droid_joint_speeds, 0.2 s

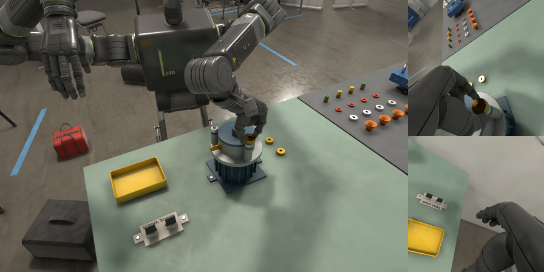R joints 136 58 -77 111 -86 101 -126, 435 -250 1129, 0 0 -100, 100 0 0, 96, tips 15 -12 123, 21 106 124, 4 106 125, -13 107 122, -28 104 102. L joints 131 1 -127 55 119 -115 151, 560 127 984, 0 0 -100, 40 -92 0, 13, tips 15 -28 124, 15 -66 125, 7 -45 62, -10 -42 56, -22 -42 51. Torso joints 176. Base. Camera 1037 -51 1417, -76 10 -65, 17 98 -5

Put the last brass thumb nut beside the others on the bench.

[0.00, 0.00, 0.00, 0.00, 0.00, 0.00, 0.00, 0.00, 0.000, 0.000, 0.000, 0.000, 0.000, 0.000, 0.000, 0.000, 0.000, 0.000, 0.000, 0.000, 0.000, 0.000, 0.000, 0.13, 0.06, 0.05, 0.21, -0.17, 0.09, -0.32, 1.00, 0.000, 0.000, 0.000, 0.000, 0.000, 0.000, 0.000, 0.000, 0.000, 0.000, 0.000, 0.000, 0.000, 0.000, 0.000, 0.000, 0.000, 0.000, 0.00]
